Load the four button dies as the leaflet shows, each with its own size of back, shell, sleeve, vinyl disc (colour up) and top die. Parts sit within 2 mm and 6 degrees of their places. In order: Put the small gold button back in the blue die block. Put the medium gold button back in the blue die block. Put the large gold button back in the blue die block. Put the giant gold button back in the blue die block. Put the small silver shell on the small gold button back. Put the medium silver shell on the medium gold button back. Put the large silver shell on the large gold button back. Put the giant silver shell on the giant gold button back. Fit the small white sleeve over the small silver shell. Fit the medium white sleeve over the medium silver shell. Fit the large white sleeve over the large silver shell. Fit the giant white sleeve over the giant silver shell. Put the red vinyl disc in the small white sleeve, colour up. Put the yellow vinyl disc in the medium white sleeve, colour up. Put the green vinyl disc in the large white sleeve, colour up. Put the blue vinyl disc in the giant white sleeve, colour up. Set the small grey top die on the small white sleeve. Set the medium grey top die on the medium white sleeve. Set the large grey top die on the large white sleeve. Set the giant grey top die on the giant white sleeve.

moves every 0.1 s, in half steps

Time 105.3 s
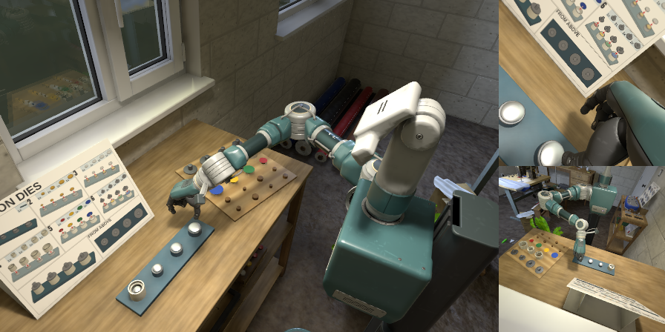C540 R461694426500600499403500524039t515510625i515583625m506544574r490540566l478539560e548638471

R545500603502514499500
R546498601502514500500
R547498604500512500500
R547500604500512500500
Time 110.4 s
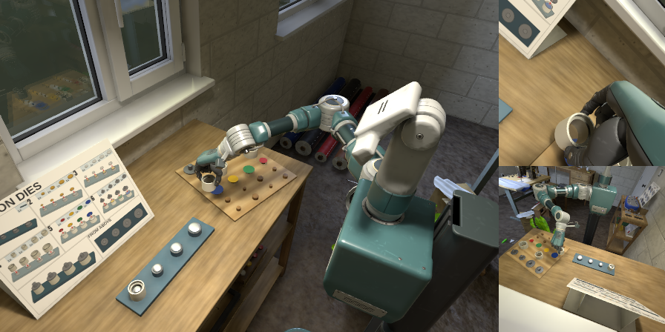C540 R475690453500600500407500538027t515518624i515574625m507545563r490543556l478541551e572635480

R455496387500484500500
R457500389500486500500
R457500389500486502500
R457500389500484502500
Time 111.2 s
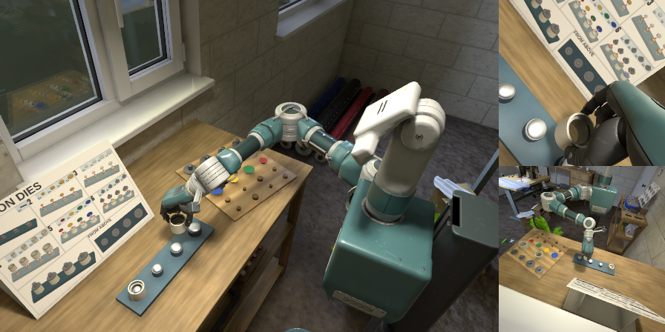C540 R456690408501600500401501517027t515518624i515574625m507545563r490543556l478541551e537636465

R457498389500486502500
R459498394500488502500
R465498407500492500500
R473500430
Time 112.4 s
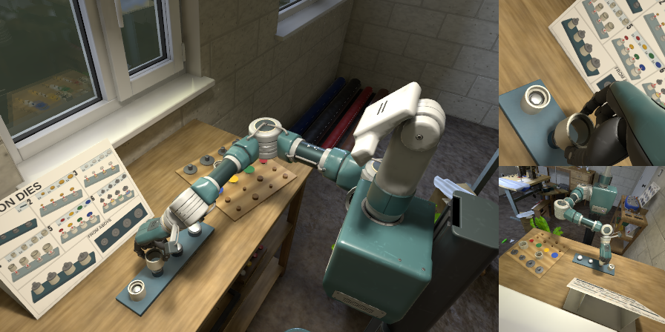C540 R445695383500600500400500509027t515518624i515574625m507545563r490543556l478541551e520640447

R503538497
R500526498
R500520498
R500518498
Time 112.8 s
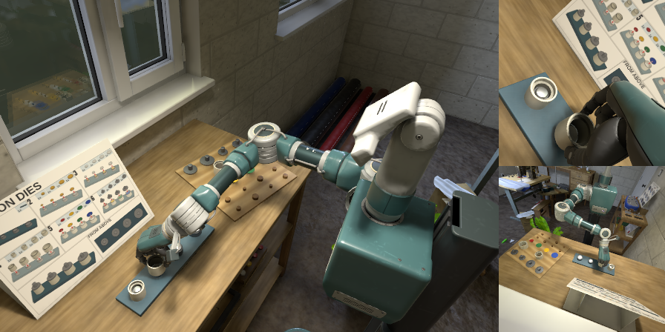C540 R445701383500600500400500509027t515518624i515574625m507545563r490543556l478541551e520643447

R503518497
R502518499t501511499i501488498
R500514498t500504500i500496500
R500510498t500499500i500501500
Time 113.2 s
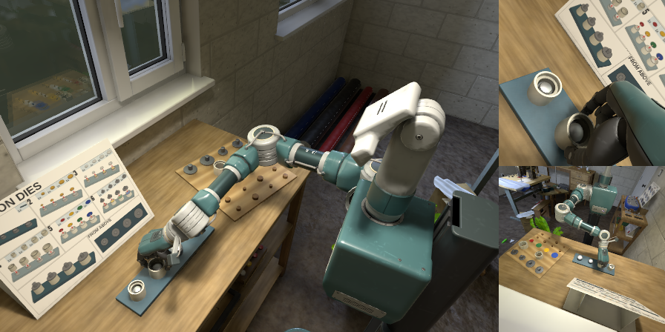C540 R445705383500600500400500509028t515517625i515574626m507545563r490543556l478541551e520645447

R501506496t500499500i500501500
Rt500498500i500502500
Rt500498500i500502500
Rt500495500i500507500m500500502r500499501l500499501
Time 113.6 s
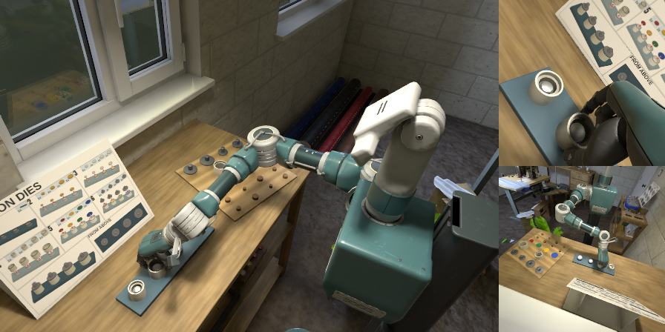C540 R445706383500600500400500509031t515515625i515576626m507545563r490543556l478541551e520646446

Rm500499506r500499502l501498503
Rt500498500i500504500r500498506l501498505
R502496500m500500506r500499504
R503478505m500500506r500497504
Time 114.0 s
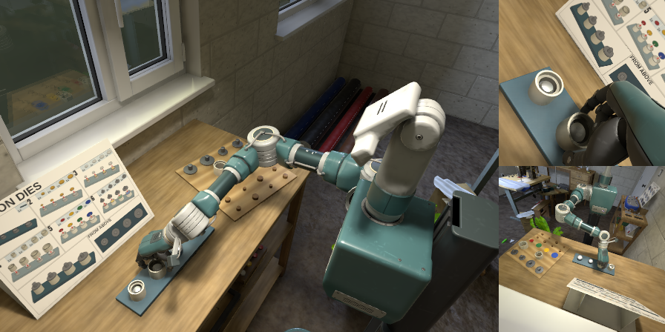C540 R445706383500600500400500509037t515511625i515582626m507544568r490541560l479539555e520646447

R506458516t500497500i500503500r500499505l500500502
R515448543t500496500i500504500
R526452574l500500502
R533466594500504500500m500500501
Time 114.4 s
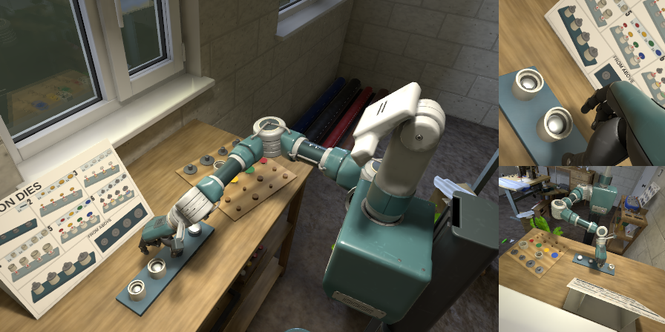C540 R448697391500600500400500509042t515508625i515586626m507544574r490540565l478539557e525640454

R536480601500508500500r500500501l500500502
R535490603500512500500
R535494603500514498500l501500501
R535496603500514498500
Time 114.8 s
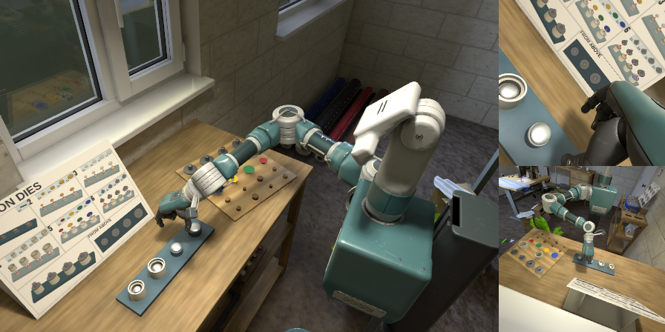C540 R455694413500600500401500516043t515507625i515586626m507544574r490540566l478539559e540638467

R535498603500514500500
R535500603500514500500
R537500603500516498500
R537500603502516499500
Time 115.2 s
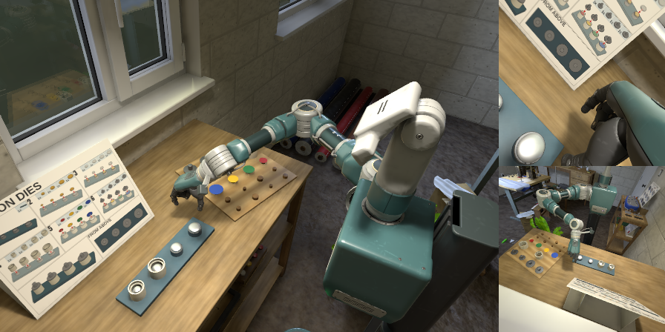C540 R462694434500600499404501526043t515507625i515586626m507544574r490540566l479539559e555637475

R537500603502516500500
R535500603502514500500
R535498605500514500500
R535498605500516500500e559492512
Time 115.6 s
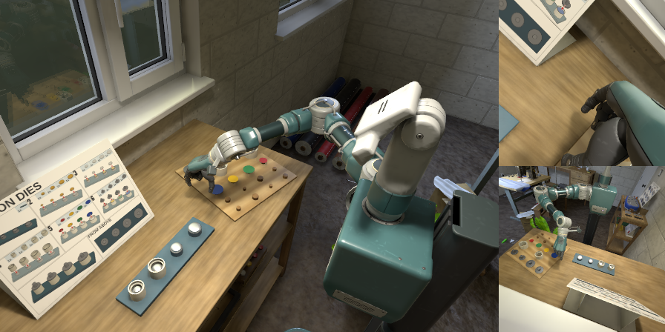C540 R470694456500600500407500536043t515507625i515586626m507544574r490540566l479539559e569636479

R537500603500516500500e557490511
R537502603502514500500
R537506603502514500500
R535504603500514500500
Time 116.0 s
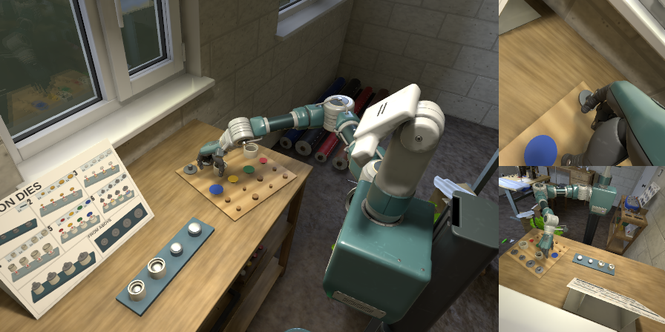C540 R476695475500600500411500545043t515507625i515586626m507544574r490540566l479539559e580635481

R535514597500512498500
R527520576502508500500
R519524550502506500500
R511518523
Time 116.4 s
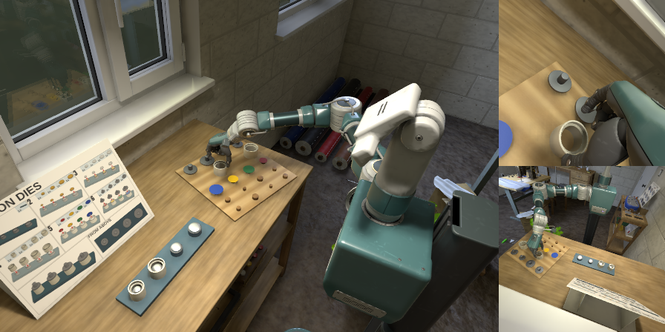C540 R482699494500600500414500551043t515507625i515586626m507544574r490540566l479539559e586637481

R504506507
hold
hold
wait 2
R503510497
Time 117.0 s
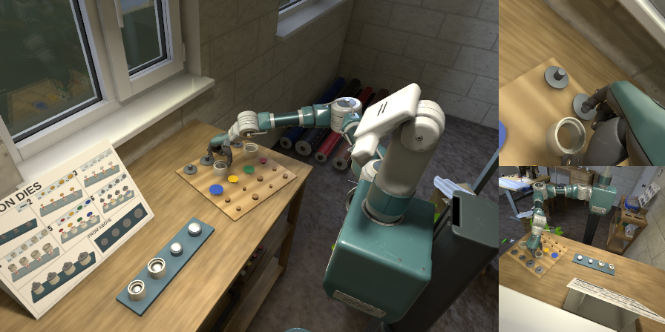C540 R483700495500600500415500552043t515507625i515586626m507544574r490540566l479539559e586637481

R503522497
R505528497
R503524497t500502500i500499500
R503518497t500504500i500496500
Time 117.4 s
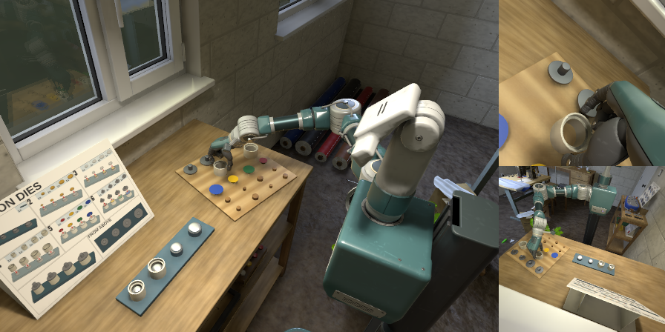C540 R483704495500600500415500552042t515508625i515586626m507544574r490540566l479539559e586638481

R501514496
Rt500503500i500496500
Rt500503500i500496500
Rt500503500i500496500
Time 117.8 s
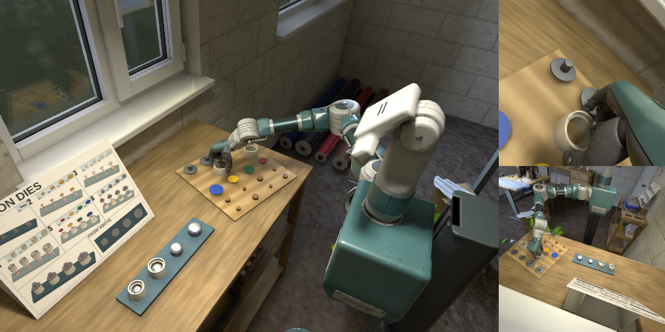C540 R483706495500600500415500552036t515512625i515581626m507544574r490540566l479539559e585639481

Rt500503500i500495500
Rt500503500i500495500
Rt500501500i500498500
Rt501506499i501494499m500500499r500500499l500500499
Rt501512498i502489498m500500497r500500497l500500497
Rt501515498i502486498
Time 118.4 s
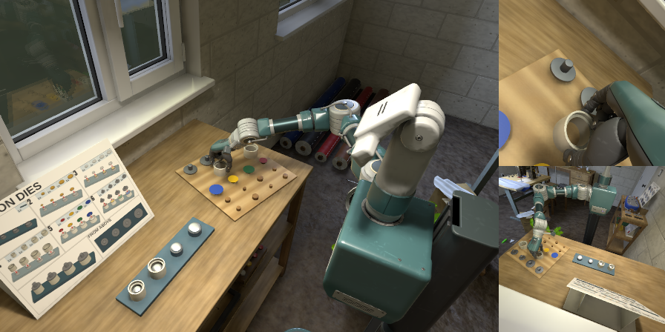C540 R483706495500600500415500552032t515514624i515577625m507544573r490540565l479539558e585639481

Rm500500497r500500497
R501494496t501516498i501485497m500500497r500500497l501501498
R499474494m500500497l501501498
R497450487m500500497r500500497l501501498
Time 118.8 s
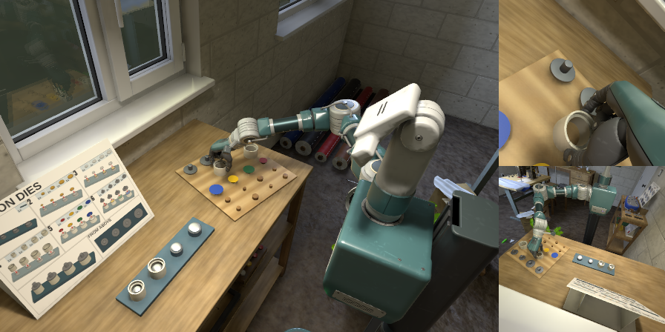C540 R483705495500600500415500552031t515514624i515576625m507544569r490540562l479540555e586639481

R489434460m500500497r500500497l500500498e496474501
R481430432500498500500e484476500
R473444405500494498500m500500497r500501497l500500498e473482500
R470464394500492498500
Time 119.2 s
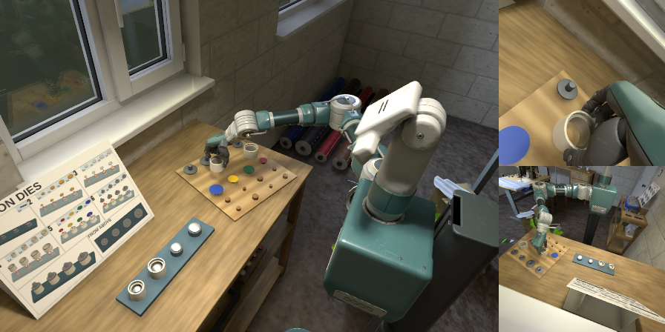C540 R480692483500600500414500551031t515514624i515576625m507544566r490540559l479540553e583634481

R467480389500490500500
R469488388498488500500m500501498r500501499l500501499
R470492386498486500500
R470496386500486500500
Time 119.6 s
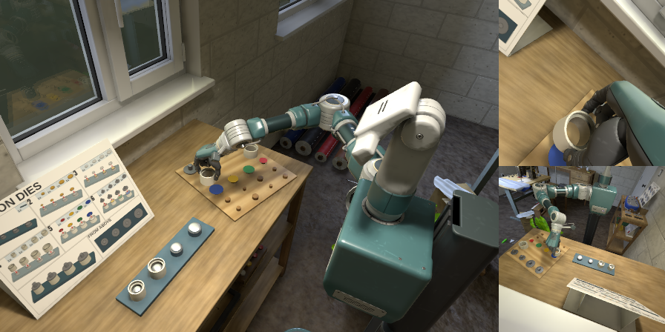C540 R473689461500600500410501543032t515514624i515576625m507545563r490541557l478541551e573634480

R468498385500486500500r499501499l500501499
R470500386498486500500e430500481
R470498386498486500500e426496476
R470498386500488500500e423500471
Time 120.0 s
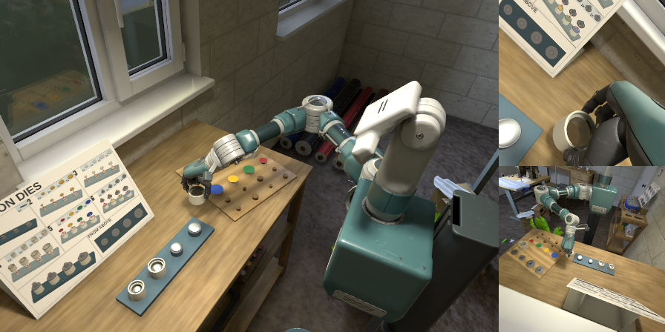C540 R467689438501600500406501535032t515514624i515576625m507545563r490542556l478542551e559634476

R468498385500486502500e423504467
R470498386500486502500e424500464
R469498388500488500500e422502457
R471498390500490500500e425506453
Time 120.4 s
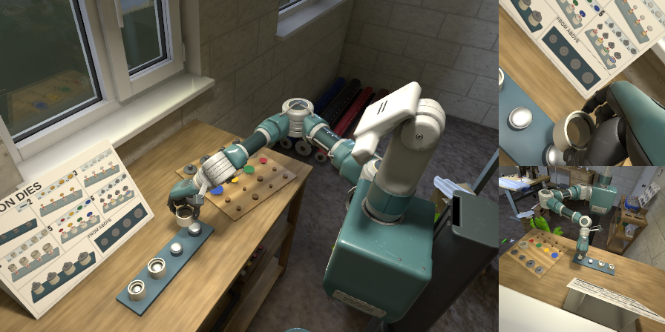C540 R461689418500600500404500527032t515514624i515576625m507545563r490542556l478542551e542634469

R475498408498492500500e435504454
R484500430500494500500
R490498463
R497498485500498502500
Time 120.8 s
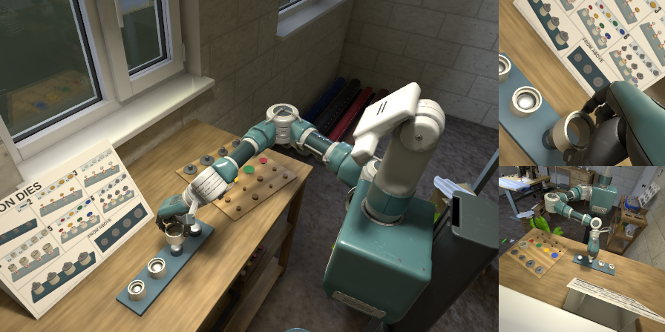C540 R456689401501600500402501522032t515514624i515576625m507545563r490542556l478542551e532635461

hold
hold
R501514496
R499532496
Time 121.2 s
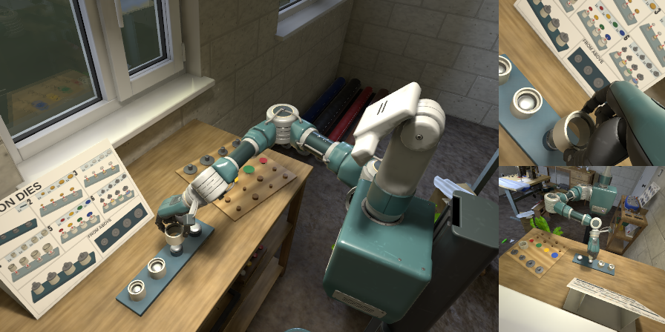C540 R456690401500600500402500521032t515514624i515576625m507545563r490542556l478542551e532635461

R501548496
R500550498
R502540499
R500526498
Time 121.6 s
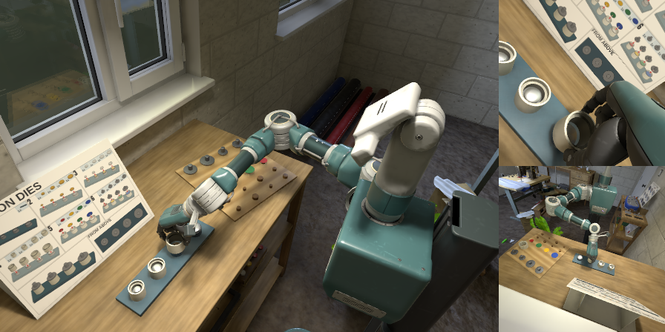C540 R456700401500600500402500521032t515514624i515576625m507545563r490542556l478542551e532640461

R502520499
R500518498
R500518498
R501518496t501512499i501489499r500501500
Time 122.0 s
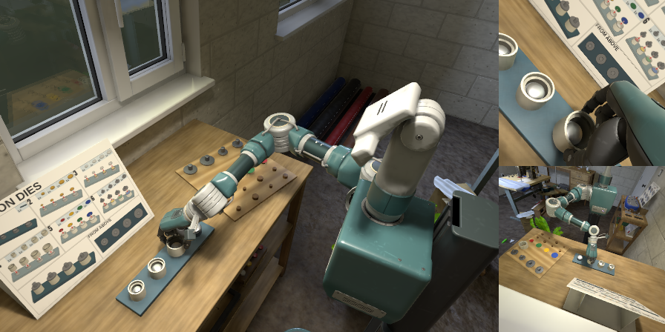C540 R456704401500600500402500521032t515514624i515576625m507545563r490542556l478542551e532643460

R503514497t500504500i500496500
R500510498t500499500i500501500r500499500
Ri500501500r500499500
Rt500498500i500502500
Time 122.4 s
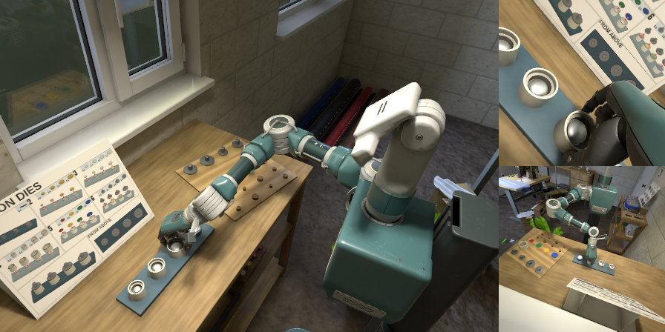C540 R456706401500600499402500521034t515512624i515578625m507545563r490542556l478542551e532644460

Rt500498500i500502500
Rt500495500i500506500m500500502r500500501l500499501
Ri500506500m500499505r500499504l501497503
Rt500498500m500500506l500499504
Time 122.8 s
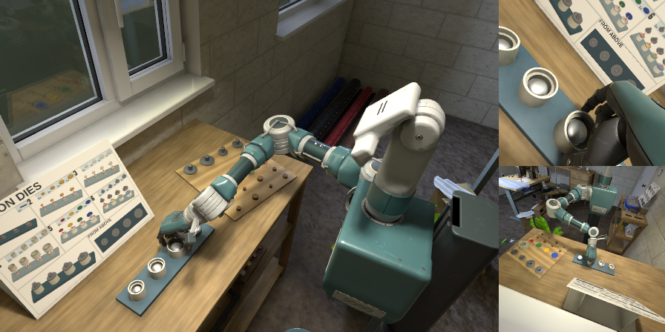C540 R456706401500600500402500521041t515508624i515584625m507544566r490541558l478540553e532644460

R502496499m500500506r500499507l501498504
R505476503m500500506l501499505
R508456516t500498500i500503500r500500504
R522446544500502500500t500496500i500505500m500499503r500500502l500501503
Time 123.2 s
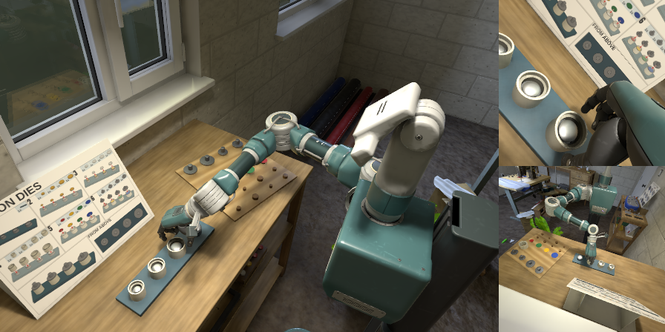C540 R457702403500600500402500521042t515508624i515585625m507544573r490540564l479539558e533642462

R536454574r500500502l500500502
R545466595500504500500
R548478602500508500500
R550490602500512498500
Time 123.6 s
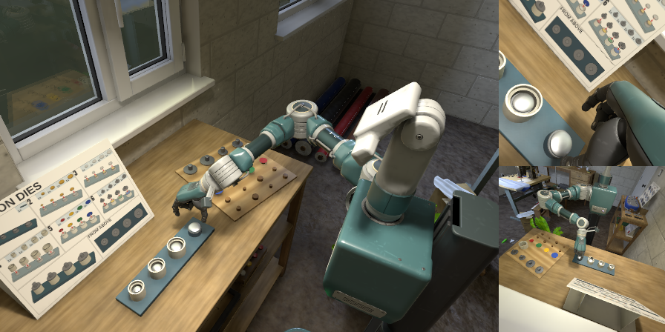C540 R466694423500600499403500526047t515504624i515590625m507543574r490540566l479539560e549637472

R550494602502514499500
R550498602502514499500
R552498603500516500500
R551500605500516500500
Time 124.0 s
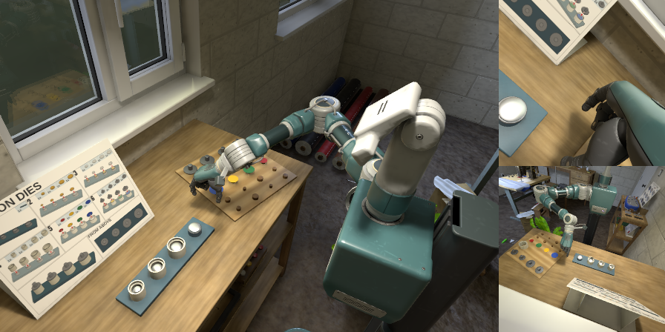C540 R475694442500600499406500534047t515504624i515590625m507543574r490540566l479539560e568636479

R551498605502516500500
R549500604502516499500
R550500602500516498500e577488506
R550500602500516500500
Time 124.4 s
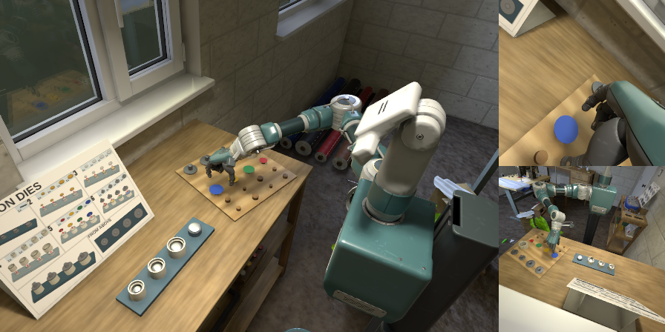C540 R486694466500600499411501546047t515504624i515590625m507543574r490540566l479539560e585635481

R549496604502516500500
R551498605502516499500
R549498604500516498500
R550500602500516500500
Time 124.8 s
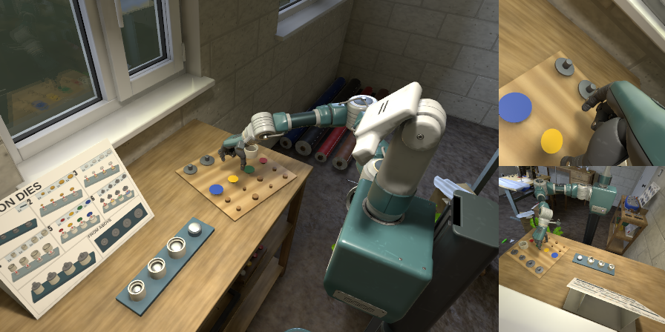C540 R496694488501600499417501556047t515504624i515590625m507543574r490540566l479539560e598634481

R550500602502516500500
R552500603502516500500
R552500603502516500500
R552506603502514500500
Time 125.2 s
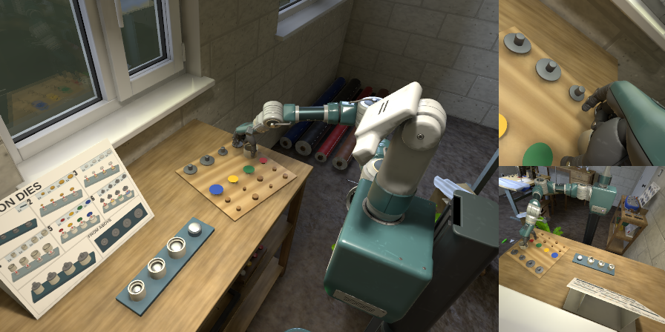C540 R507694510500600500424500564047t515504624i515590625m507543574r490540566l479539560e606634479

R547512596502512500500
R539520577500508498500
R526524554500506500500
R512516526
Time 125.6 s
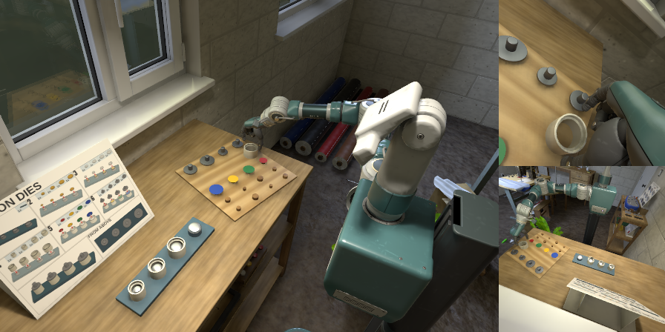C540 R514699524500600499427501569047t515504624i515590625m507543574r490540566l479539560e608635479

R505506505
hold
R501498496
R500500498
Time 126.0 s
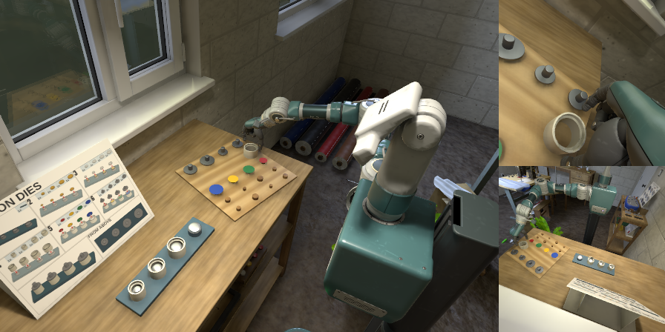C540 R514699525500600500427500569047t515504624i515590625m507543574r490540566l479539560e608635479

R499512498
R497524497
R497530495e486500505
R499528496t500503500i500498500
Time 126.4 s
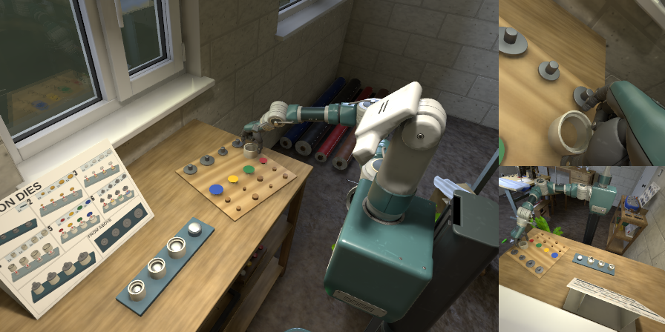C540 R513704525500600500427500569047t515504624i515590625m507543574r490540566l479539560e606635479

R500518498502498500500t500505500i500495500
R503514497
Rt500504500i500495500
Rt500504500i500495500
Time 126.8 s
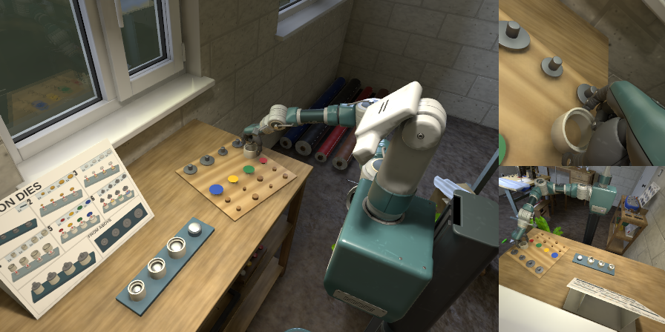C540 R513707525500600500427500568040t515509624i515585625m507543574r490540566l479539560e606636479

R500498498t500504500i500495500
Rt500504500i500499500
Ri500496500
Rt500509499i501490499m500500497r500500497l501501498
Rt501514499i502485499
Rm500500497r500500497l501500497
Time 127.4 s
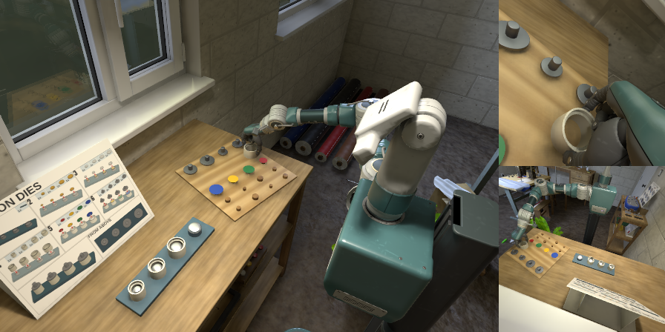C540 R513707525500600500427500568036t515512624i515581625m507543572r490540564l479539558e606636479

Rt501515498i501484498m500500497r500500497l501500497
Rm500500497r500500497
R499494496m500500497r500500497l500500498
R497472493m500500497r500500497l500500498
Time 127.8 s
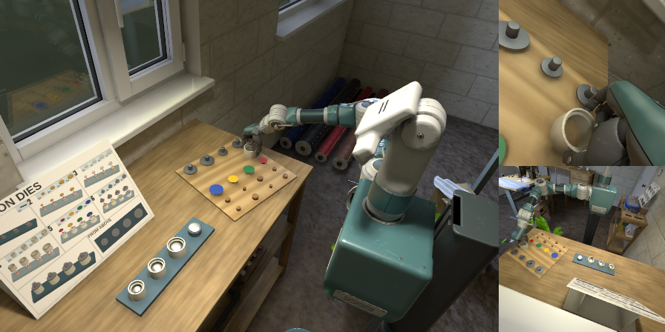C540 R513706525500600500427500568035t515512624i515581625m507543568r490540560l479539555e606636479

R495448486
R485430459m500500497r500501497l500501498
R472432429
R458444408500496500500
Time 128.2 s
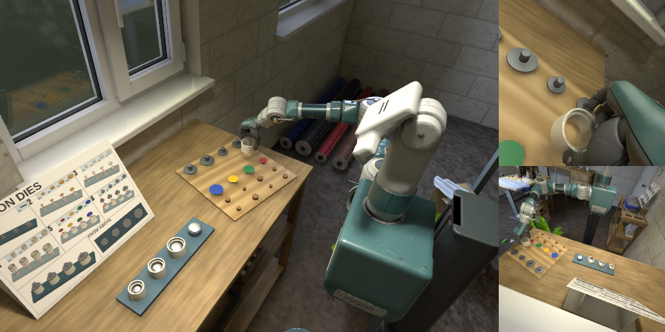C540 R509693515500600500427500568035t515512624i515581625m507543565r490541557l479540552e608634479

R453464396500490500500m500501498r500501499l500501499
R452480390500486500500
R453488388500486500500
R453494388498484500500m500501499r499501499l500501499e461496509
